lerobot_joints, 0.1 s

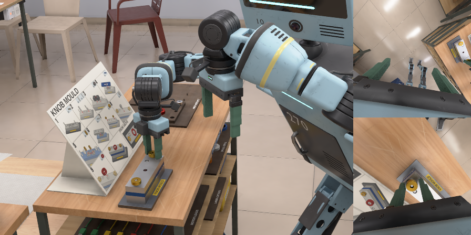R joints 109 48 -75 106 86 -99 -141, 502 -241 81, 0 0 -100, -31 95 0, 36. L joints 149 32 -85 79 -66 114 -127, 508 200 365, 0 0 -100, 0 -100 0, 110. Torso joints 387. Base. Camera 1074 1230 920, -37 -83 -42, -90 43 -5
{"right_j1.pos": 108.6, "right_j2.pos": 47.6, "right_j3.pos": -75.4, "right_j4.pos": 105.7, "right_j5.pos": 85.6, "right_j6.pos": -99.1, "right_j7.pos": -141.0, "right_grip.pos": 33, "left_j1.pos": 149.4, "left_j2.pos": 32.2, "left_j3.pos": -85.4, "left_j4.pos": 79.2, "left_j5.pos": -66.4, "left_j6.pos": 114.4, "left_j7.pos": -126.6, "left_grip.pos": 100, "t1.pos": 387.4, "forward.pos": 0.0, "left.pos": 0.0, "turn_left.pos": 0.0}

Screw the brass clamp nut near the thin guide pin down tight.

{"right_j1.pos": 108.5, "right_j2.pos": 47.6, "right_j3.pos": -75.2, "right_j4.pos": 105.8, "right_j5.pos": 85.5, "right_j6.pos": -99.1, "right_j7.pos": -152.0, "right_grip.pos": 33, "left_j1.pos": 149.4, "left_j2.pos": 32.2, "left_j3.pos": -85.4, "left_j4.pos": 79.2, "left_j5.pos": -66.4, "left_j6.pos": 114.4, "left_j7.pos": -126.6, "left_grip.pos": 100, "t1.pos": 387.4, "forward.pos": -0.1, "left.pos": -0.1, "turn_left.pos": 0.0}
